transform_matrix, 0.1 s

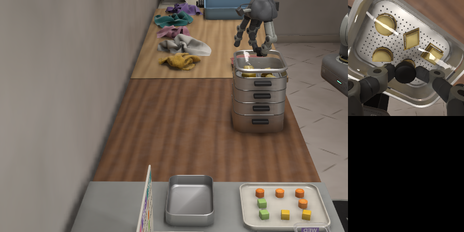R 399 -51 271, 1 -4 -100, 30 -95 4, 27, tips 0 -27 175, 30 95 176, 0 23 177, -30 95 177. Base. Camera 972 1703 788, -14 -91 -39, -99 16 -2
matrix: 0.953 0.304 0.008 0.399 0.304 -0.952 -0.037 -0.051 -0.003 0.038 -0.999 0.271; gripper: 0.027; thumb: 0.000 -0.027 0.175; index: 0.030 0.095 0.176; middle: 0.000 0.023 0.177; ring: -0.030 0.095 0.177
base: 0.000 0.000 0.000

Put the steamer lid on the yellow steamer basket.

matrix: 0.952 0.305 0.008 0.399 0.305 -0.952 -0.034 -0.051 -0.003 0.035 -0.999 0.271; gripper: 0.012; thumb: 0.000 -0.011 0.170; middle: 0.000 -0.002 0.167; ring: -0.030 0.094 0.177
